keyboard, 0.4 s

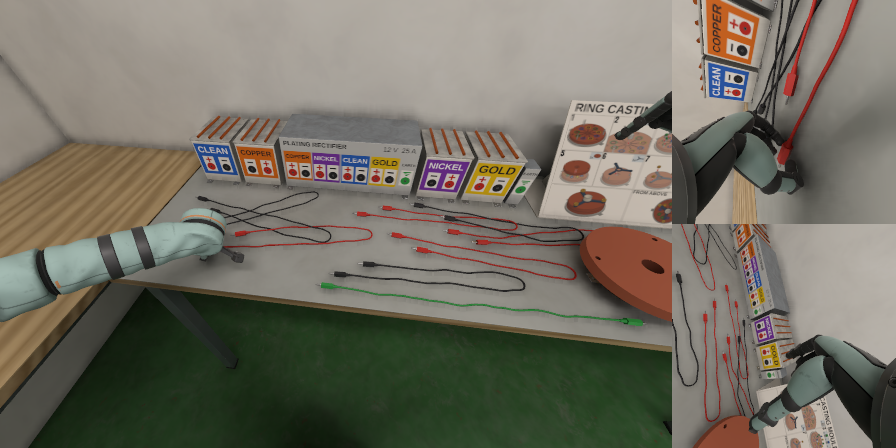R 409 164 287, 27 96 11, -36 0 93, 61, tips 13 -11 103, 13 89 104, 5 37 63. L -325 508 406, -46 89 -5, 10 0 -99, 14, tips 14 -21 91, 14 -58 91, 5 -37 63. Base. Head 0 34. Camera 508, 0 72 70, 100 0 0

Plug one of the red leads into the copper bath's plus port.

R> x1 L> d2 x8 index 1 4 0
